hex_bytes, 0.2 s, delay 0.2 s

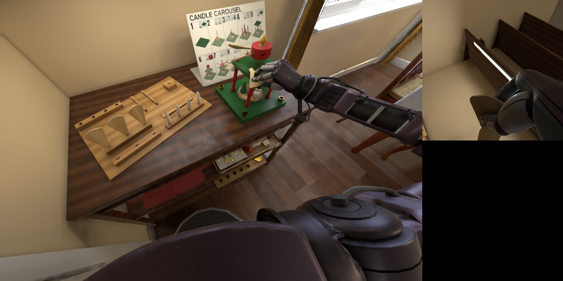R 137 264 393, -67 45 59, -58 -82 -4, 0, tips 13 31 105, 17 43 106, 3 43 105, -11 40 103, -23 40 92. Base. Camera 484, 0 84 55, 100 0 0

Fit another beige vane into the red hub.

7697C882183879E794FFF800800800800800800800800800800800800800800800800800800
